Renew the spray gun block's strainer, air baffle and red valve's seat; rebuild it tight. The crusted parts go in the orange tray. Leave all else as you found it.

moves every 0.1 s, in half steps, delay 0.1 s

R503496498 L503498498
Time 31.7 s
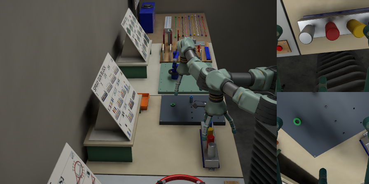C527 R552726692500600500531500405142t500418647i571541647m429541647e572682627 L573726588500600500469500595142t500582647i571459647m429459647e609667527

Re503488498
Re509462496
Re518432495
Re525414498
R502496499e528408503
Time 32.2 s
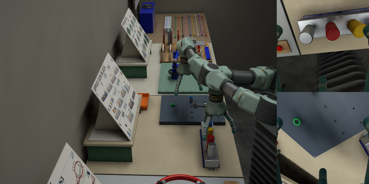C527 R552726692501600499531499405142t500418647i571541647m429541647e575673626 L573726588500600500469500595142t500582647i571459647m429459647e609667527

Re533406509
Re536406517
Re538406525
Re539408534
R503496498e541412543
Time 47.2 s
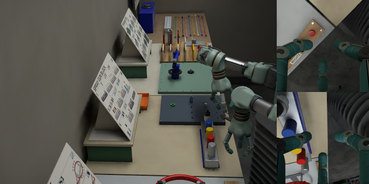C527 R592721627519597483575474439046t500469647i527516647m473515647e582685704 L589725548500600500540500592042t500530647i525485647m475486647e631665491

R498502453507508503500 L521498452500520500500
R494504422511514505500 L533498420501536502500
R494506401513518508500 L543498399501550502500
R493506389515522512500 L545498391501558502500
R493508389516526513500 L545498395500558500500
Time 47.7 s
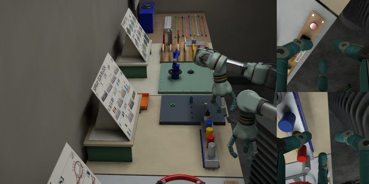C527 R590722615515598487571480432046t500469647i527516647m473515647e574683687 L594725536500600500558500582042t500530647i525485647m475486647e643665481

R493508392517528515500 L539498414500546500500
R492508395517528515500 L530498434497532499500
R492508397514526514500 L519498461
R491508400511522512500 L509496482497508499500
R492508416508516509500
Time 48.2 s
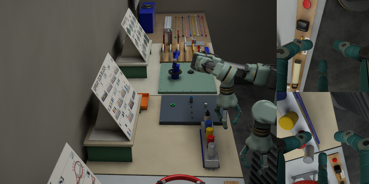C527 R588724593504600497558495418046t500469647i527516647m473515647e569677660 L600725521500600500577500564042t500530647i525485647m475486647e654666474

R494506437504512507500
R497502463 L502498503500500500500
hold
hold
hold
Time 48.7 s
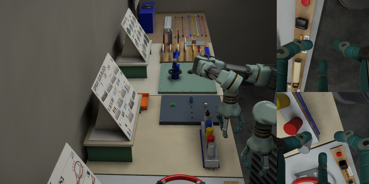C527 R587726583501600500552500415046t500469647i527516647m473515647e569676650 L601725520500600500577500563043t500530647i525485647m475486647e654666474

hold
R501498502
hold
hold
R501498504 L501496504
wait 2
R501498504
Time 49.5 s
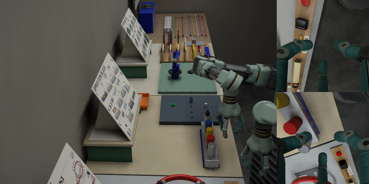C527 R586726583501600500552500415046t500469647i527516647m473515647e569676650 L601725521500600500577500563043t500530647i525485647m475486647e654666474

hold
L501498502
hold
B501497496
B502489483
B503477465
R498498511500500500500 B504466448
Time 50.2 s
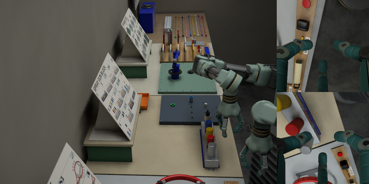C527 R585725587500600501550500413046t500469647i527516647m473515647e569676660 L597725524500600501579500561043t500530647i525485647m475486647e645666480

B506458437
R499498511 B506454432
B506456434
B505462442
B504472456
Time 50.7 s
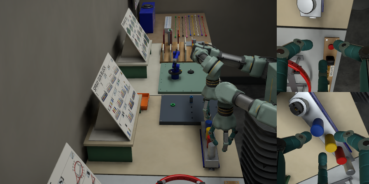C527 R574726632501600500530500404046t500469647i527516647m473515647e576676703 L572725568500600499591500542043t500530647i525485647m475486647e611666511

B502483475
hold
hold
hold
hold
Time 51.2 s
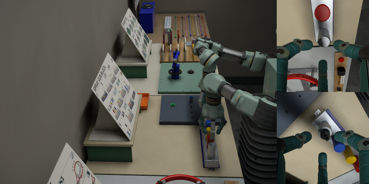C527 R574725642500600501524500403046t500469647i527516647m473515647e578676711 L569725578500600500593500537043t500530647i525485647m475486647e605666518

hold
hold
hold
hold
hold
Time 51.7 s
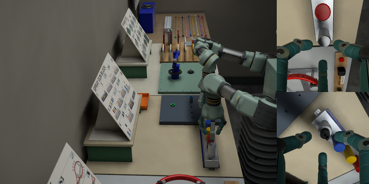C527 R574726643501600500524500403046t500469647i527516647m473515647e578676711 L568725579500600500593500537043t500530647i525485647m475486647e605666518

E508501
E531505
E565510
E599516
E622519
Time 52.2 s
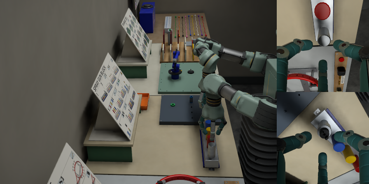C527 R574726642501600500524500403046t500469647i527516647m473515647e578676711 L568725578500600500593500537043t500530647i525485647m475486647e605666518

E628520
E616518
E586513
hold
hold
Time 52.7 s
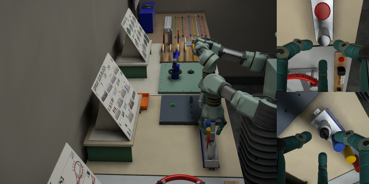C527 R574726642501600500524500403046t500469647i527516647m473515647e578676711 L568725578500600500593500537043t500530647i525485647m475486647e605666518

hold
hold
hold
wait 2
R502500502500512500500t500502499i497498499m503499499 L504504501500514500500t500498500i497502499m503502499
R504504501500524500500t500508498i490494497m510495497 L506514499500528500500t500494498i492505497m508505497
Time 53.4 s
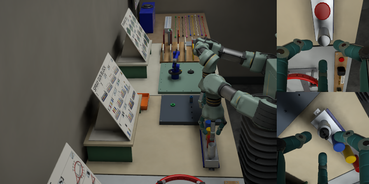C527 R574726642501600500524500403046t500469647i527516647m473515647e578676711 L568725578500600500593500537042t500530647i525485647m475486647e605666518

R504508499500536500500t500503500i496498499m505498499 L508526497500538500500t500498499i497502499m504502499
R506510497500540502500t500508498i490494496m511494496 L508534497500538500500t500500501i501499501m498499501
R506512497500544502500t500497501i504502501m495502501 L506544497500528500500t500502501
R506516497498544502500i505503502m494503502 L504550499500518500500m497498501
R504522499498542500500 L504552499
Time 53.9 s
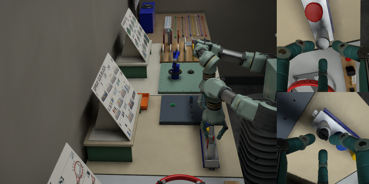C527 R574728642500600501499501400032t500474645i520512645m480511645e577679711 L569731578500600500599500515038t500527647i523487647m477487647e604670517

R504528499498536500500 L502546502
R504538501500526500500 L502530502i501500500
R504544501
R504546501
R502540502
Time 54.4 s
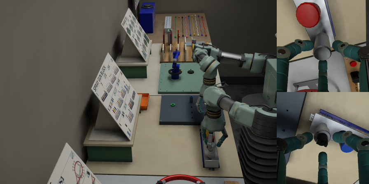C527 R575735641500600500478500402041t500471646i525514646m475514647e576686711 L569739578500600500599500513039t500528646i524486647m476486647e603673516

R502526502
hold
R502502502
hold
hold
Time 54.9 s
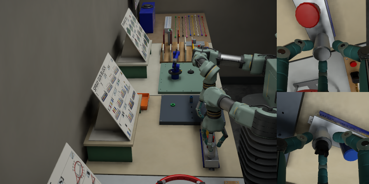C527 R575739641500600500478500402042t500471646i525514646m475514647e576689711 L569739578500600500599500513039t500528646i524486647m476486647e603673516

R502498502t500504500i496498500m504498500 Lt500496500i495502500m505503500
hold
Rt500504500i496498500m504498500 Lt500496500i495503500m505503500
Rt500499500i496497500m504497500 Lt500496501i500500499m505503500
Rt500499500i496497500m505497500 Lt500496500i500500499m505503500
Ri498499500m500500499 Lm501500499
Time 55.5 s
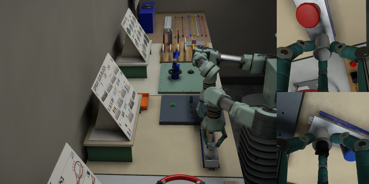C527 R575739641500600500478500402034t500474647i520512647m479512647e576689711 L569739578500600500599500513030t500522647i521488647m481489647e603673516

Rt500510496i489494494m512493494 Lt500491496i486508494m512507493
Rt500520492i477487486m524487486 Lt500484492i476514488m521513487
Rt500523490i474485483m528485483 Lt500483491i475515486m523514486
Rt500517493i479488488m523488488 Li476514487
R502496502500490500500t500519491i476486485m525486485 L502496502500490500500m522512487
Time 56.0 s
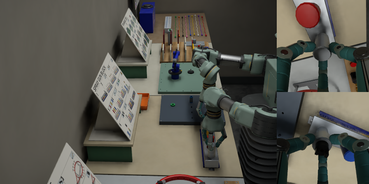C527 R575740641500600500478500402029t500476646i518511646m480511646e576689711 L569739578500600500599500513026t500521646i520489646m483490646e603673516

R502496502500474500500t500521490i474484483m528484482 L502496502500474500500
R502496502500460500500t500524488i471482480m531483479 L502496502500460500500i477513487
R502496502498450500500i472482480 L502496502500452500500t500482491i475513486m523514486
R500496502498448500500i474481481m533486479 L502496502500448500500t500480489i471513483m525516483
R500496502498446500500i475480481m533487480 L503496504498446500500t500477488i467513480m526519481
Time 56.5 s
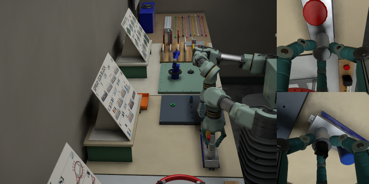C527 R575740641500600500502500400029t500476646i516512645m478508646e576687711 L569739577500600500593500536026t500520646i522492646m486487646e603674516

R500496502500444500500 L501496504498446500500t500476487i464512479m525522480
R500496502500444502500m533488480 L501496504500446502500i464510479
R500496502500428500500m533487479 L501496504500428502500i463509479m523524480
R500496500500398500500 L500496502500398502500
R500496502500370500500t500521490i475484483m528486483 L500496502500368500500
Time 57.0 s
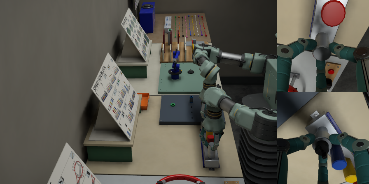C527 R575740641500600500546500411029t500476646i519510646m482512646e577684711 L569739578500600500568500573025t500520646i521491646m485489646e603676516

R502496502500352500500t500516493i479488488m521489488 L500496502500352500500
R502496502500346500500i478488487m521488488 L502496500500346500500m528520479
R502496502500344500500t500519492i475486485m523486486 L502496500500344500500
R502496502500344500500t500521490i472484482m526484483 L504496497500344500500i471515480m531518478
R502496500500344500500t500523488i469483479m529482480 L504496499500344500500
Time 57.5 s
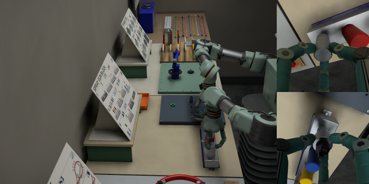C527 R575740642500600500600500496029t500477646i520510646m482513646e578677711 L569739578500600500471500596025t500521646i516488646m481492646e602680516

R502496500500346500500 L504496499500344500500
R500496500500346500500 L504496499500344500500i472515481m532516478
R502496500498344500500m528482480 L504496499500344500500
R502496500498344500500 L504496499500344500500
R502496500498344500500 L504496499500344500500
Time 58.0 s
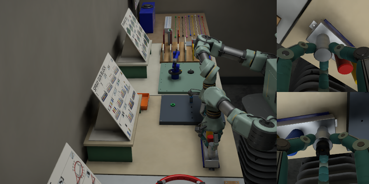C527 R575740642500600500551500586029t500477645i519511646m482513646e580671711 L569739578500600500402500519025t500520646i517488646m481492646e601685515

R502496498500344500500 L504496499500344500500
R502496498500344500500 L504496499500344500500i472516481m532516478
R502496498500344500500 L504496499500344500500
R502496498500344500500 L504496499500344500500
R502496498500344500500 L504496499500344500500
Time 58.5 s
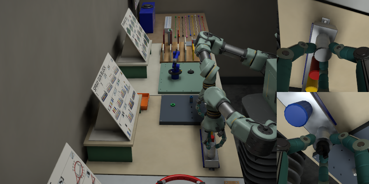C527 R575739642500600500448500586029t500477645i519511646m482512646e581667710 L569739578500600500437500422025t500520646i517488646m481491646e600691515

R504496497500344500500i469484479m529481480 L504496499500344500500e493526505
R504496497500344500500 L504496499500344500500
R504496497500370500500 L504496499500370500500
R504496499500416500500 L504496499500416500500i472518481m533516478
hold
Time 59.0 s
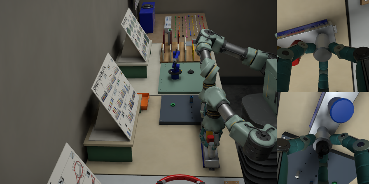C527 R574739642500600500400500506029t500477645i518511646m481512646e582664709 L569739578499600500528500404025t500520646i517488646m481490646e599696516

hold
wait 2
Rt500517492i477487486m523487486 Lt500482491i477513486m525514485
R504496499t500506498i491495497m509495497 L504496499500504500500t500494497i492505496m509505496
R504496499500502500500t500499500i501500500m499500500 Lt500501500i501500500m499500500
R504496499500510500500t500498500i502501500m499501500 L504496499500512500500t500502500i502499500m499499500
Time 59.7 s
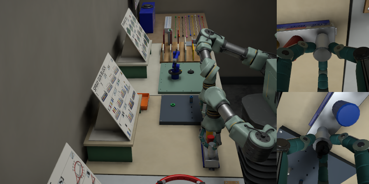C527 R575739642500600500400500501030t500477646i519512646m480512647e582664709 L569739578499600500533500406027t500520646i519488647m481489647e599697516

R502496502500550500500t500497500i502501500m498501500 L502494502500552500500t500503500i502499500m498499500
R503494504498596500500i502501500 L501492504500598500500t500504500i503499500m498499500
R503494504498634500500t500499500 L501492504498634500500t500504500i503499500m497498499
R503492504498652500500 L501492504498652500500t500503500m497498499
R503494504500658500500m500500499 L501492504498658500500i502500500m498499500
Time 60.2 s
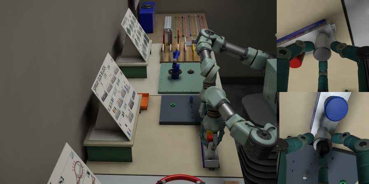C527 R575739641500600500413500550037t500473646i522514646m477514647e581666710 L569738578500600500482500402036t500526646i522486647m477487647e599692516

R500496502500660500500i502501500m498501500 L502494502500660500500t500501501m500499500
R502498502500662500500m498501500 L502496502500660500500
R502498502500662500500t500499500 L502496502500660500500t500501500
R502498502500662500500t500498501i501500500m499500500 L502498502500660500500
R502496502500660500500i501500500m499500500 L502496502498660500500
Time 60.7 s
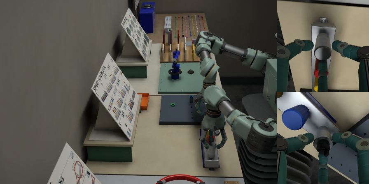C527 R575738642500600500507500600039t500473646i524514647m476515647e580669711 L569738578500600500404500472039t500527647i524486647m476486647e600685516

R502498502500660500500i501500500 L502496502500662500500
R502498502500660502500t500499500i501500500 L502496502500662500500
R502498502500660502500 L502498502500662500500
R502498502500660500500 L502498502500660500500
R502498502498660500500 L502498502500660500500
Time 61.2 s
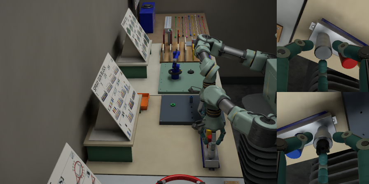C527 R575738642500600500593500538042t500471647i525514647m475515647e579673711 L569738578500600500434500575040t500528646i524486647m476486647e602680516

R502498502498662500500 L502496502500660500500
R502498502500662500500 L502496502500660502500
R502498502500662500500 L502496502500660502500
R502500502500660500500 L502500502500662500500
R502502500500660500500 L502502502498662500500
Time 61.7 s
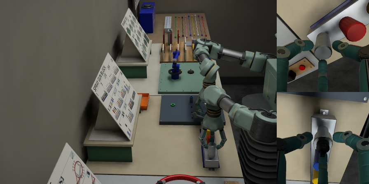C527 R574738642500600500574500433042t500471647i525514647m475515647e578679712 L569737578500600500538500593040t500528646i524486647m476486647e603676516

R502504502500660500500e490550499 L503502504500662500500
R502504502500652500500 L502502502500652500500
R502502502500612500500 L502500502500610500500
L502500502500562500500
hold
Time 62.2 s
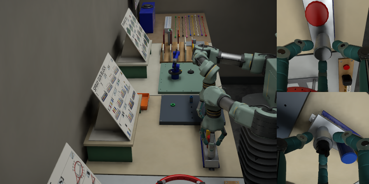C527 R575739642500600500484500401042t500471647i525514647m475515647e576687711 L569738578500600500598500518040t500528646i524486647m476486647e603673517

hold
hold
hold
Rt500505500i496498500m504497500 Lt500496500i495503500m504503500
hold
Rt500505500i496498500m504497500 Lt500496500i495503500m504503500
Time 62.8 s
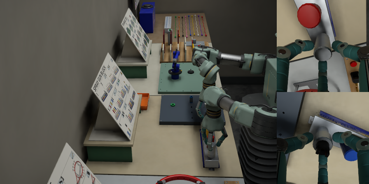C527 R575739642500600500479500402036t500475647i522513647m478513647e576687711 L569739578500600500599500513033t500525646i521488647m479488647e603673517

Rt500505500i496497500m505497500 Lt500496500i495503500m504503500
Rt500499500i496497500m505497500 Lt500498500i499500499m504503500
Rt500504499i495497498m505497498 Lt500497499i494504497m505503498
Rt500510496i488493494m512493494 Lt500491496i486508493m513507493
Rt500517493i481489489m519489489 Lt500489495i484510492m515508492
R504498501500474500500t500517492i480489489m520489488 L502496502500474500500m514507493
R504496501500426500500 L502496502500426500500
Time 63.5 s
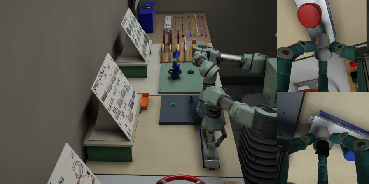C527 R574739642500600500479500402029t500477646i520511646m481511646e576687711 L569739578500600500599500513028t500522646i519489647m481490646e603673517

R504496501500380500500m519489489 L502496502500380500500
R502496502500354500500 L502496502500352500500i484507493
R502496502500344500500 L502496502500344500500i483507492m513509493
R502496502500340500500 L502496502500340500500t500488495i481509491m515510492
R502496502498340500500 L502496502500340500500t500486494i479510489m517512490
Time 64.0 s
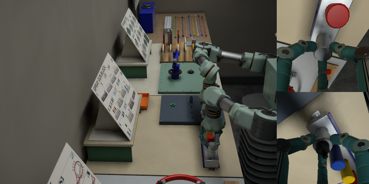C527 R575739642500600500559500419029t500477646i519512646m480510646e577680711 L569739578500600500556500583027t500522646i519490647m482489646e602677516

R502496502500338500500i482487490m520490489 L502496502500338500500t500485493i478510488m518512489
R502496502500340500500 L502496502500338500500
R502496502500338500500 L502496502500338500500
R502496502500340500500 L502496502500340500500
R502496502500338500500 L502496502500340500500
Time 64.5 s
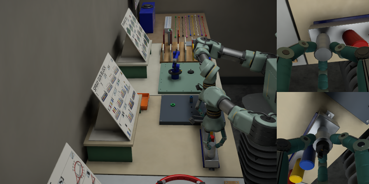C527 R575739642500600500598500518029t500477646i519512646m481511646e579674711 L569739578500600501449500586027t500522646i518490646m482490646e601682515

R502496502500340500500 L502496502500340500500
R502496502500338500500 L502496502500338500500
R502496502500340500500 L502496502500338500500e493520505
R502496502500338500500 L502496502500338500500
R502496502500340500500 L502496502500340500500
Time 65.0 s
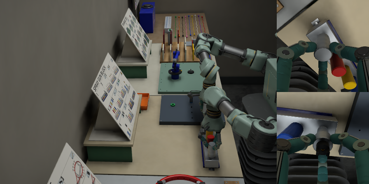C527 R575739642500600500527500596029t500477646i519512646m481511646e580669711 L569738578500600500400500492027t500522646i518490646m482490646e600686515

R502496502500338500500 L502496502500340500500
R502496500500340500500 L502496502500340500500
R502496500500338500500 L502496500500338500500
R502496500500340500500 L502496500500338500500
R502496502500338500500 L502496500500338500500
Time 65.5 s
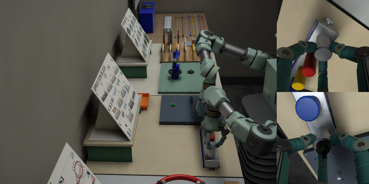C527 R575739642500600500425500566029t500477646i519512646m480511646e581665710 L569738578500600500463500407027t500522646i518490646m482489646e599692516

R502496502500366500500 L502496500500366500500
R502496502500414500500 L502496500500414500500
R502496502500460500500
hold
hold
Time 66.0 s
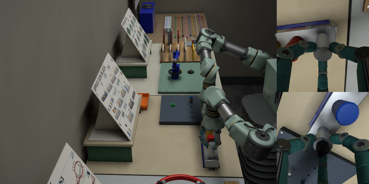C527 R575739642500600500400500501029t500477646i519512646m480511646e582664710 L569738578500600500533500406027t500522646i518489646m482489646e598696517

hold
Rt500512495i486490492m516492492 Lt500489495i484508492m514509492
R502496502500502500500t500504499i495496498m506497498 Lt500496499i494503498m505503498
Rt500499500i501500500m499500500 L502496502500504500500t500501500i501500500m499500500
R502496502500510500500t500498500i502501500m498501500 L502494502500512500500t500502500i501499500m498499500
R504494501500550500500t500497500i502501500m497501500 L502494502500552500500t500503500i502499500m497499500
R504494501500596500500t500497500i503502500m497502500 L502494502500596500500t500503500
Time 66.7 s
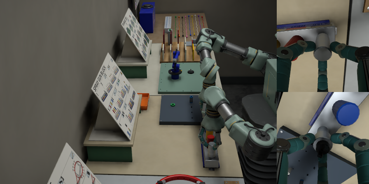C527 R575739642500600500400500504034t500475647i521513647m478512647e582664710 L569738578500600500530500405032t500524646i521488647m480488646e598695517

R502492502500634500500 L502492502500634500500
R502494502500652500500 L502492502500652500500t500501500i502499500m499499500
R502494502498658500500t500499500m499501500 L502492502500658500500m498499500
R502496502500660500500i501500500 L502496502500660500500t500501500
R502496502500660502500t500499500 L502496502500660500500
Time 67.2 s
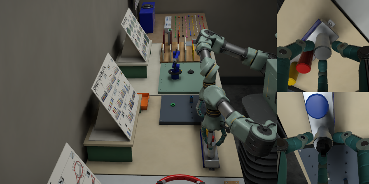C527 R575738642500600500443500582040t500472647i524515647m475514647e581666711 L569737578500600500442500419037t500526646i523487647m477487646e600689516

R502498502500660500500 L502498502500660500500
R502498502500662500500 L502496502500660502500
R502498502500662500500 L502498502500660502500
R502498502500662500500 L504496501500660500500
R504498501500660500500 L504496501500660500500
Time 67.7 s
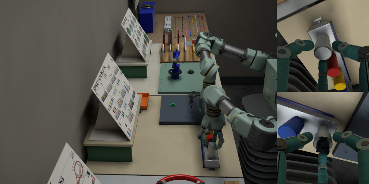C527 R575738642500600500550500587041t500471647i525514647m475514647e580670711 L569737578500600500401500517038t500527646i523487647m476486646e601683516

R502498502500660502500 L502496502500662500500
R502498502500660500500 L503498504500662500500
R502498502500660500500 L502498502500662500500
R502498502500660500500 L502498502500660500500
R502498502500660500500 L502496502500660500500
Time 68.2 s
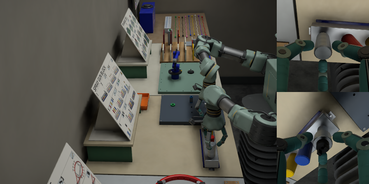C527 R575738642500600500600500494041t500471647i525514647m475514647e579675712 L569737578500600500472500596038t500527646i523487647m476486646e602678516

R502498502500662500500 L502496502500660500500
R502500502500662500500 L502498502500660502500
R502502502500662500500 L502502502500660500500
R502504502500660500500 L502502502500660500500
R502504500500652502500 L502504502498652500500
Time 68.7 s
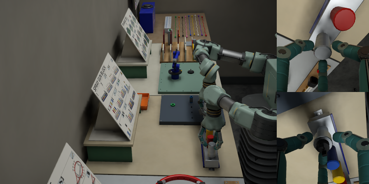C527 R575738642500600500538500407041t500471647i525514647m475514647e577681712 L569738578500600500574500567038t500527646i523487647m476486646e603674516

R502502502500610500500 L502500502500612500500
R502500502500562500500 L502500502500564500500
L502498502
hold
hold
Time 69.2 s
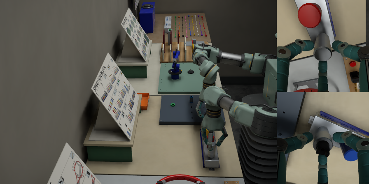C527 R575739642500600500479500402041t500471647i525514647m475514647e577685712 L569738578500600500599500513038t500527646i523487647m476486646e603673517

hold
Rt500505500i495497500m505497500 Lt500496500i495503499m504502500
hold
Rt500505500m505497500 Lt500496501i495503500m504502500
Ri499499500m501500500 Lt500496500i500499500m504502500
Rt500506497i492495496m508495496 Lt500498500m504503500
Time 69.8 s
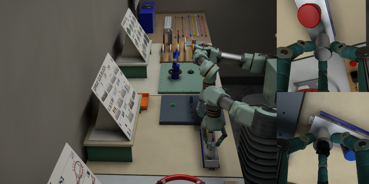C527 R575739642500600500479500402034t500475647i522513647m479512647e577685712 L569738578500600500599500513031t500523647i520489647m480488647e603673517

Rt500512495i484491492m516491492 Lt500497498i494503497m504503498
Rt500516492i479487488m522488488 Lt500492497i487508495m510506495
Rt500516493i480488489m521488489 Lt500489495i483510492m514508492
R504496501500474502500 L502496502500474500500
R504496501500426502500m520489489 L502496502500426500500i485508493
